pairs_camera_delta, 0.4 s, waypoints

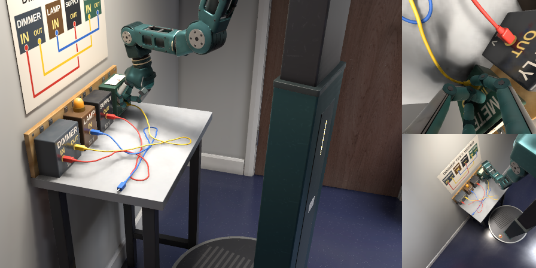R -245 -99 1495, -45 73 52, -85 -52 0, 16, tips 0 22 124, 10 6 148, -13 7 149. Base. Camera 672, 3 -88 -47

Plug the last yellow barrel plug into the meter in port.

position x=+4 y=+0 z=-1 rotation rx=+0.1 ry=-0.3 rz=+0.2 grip=-15 thumb thumb_x=+0 thumb_y=+0 thumb_z=+0 index index_x=-15 index_y=-9 index_z=-9 middle middle_x=+18 middle_y=-11 middle_z=-11 | base forward=+0 left=+0 turn_left=+0.0
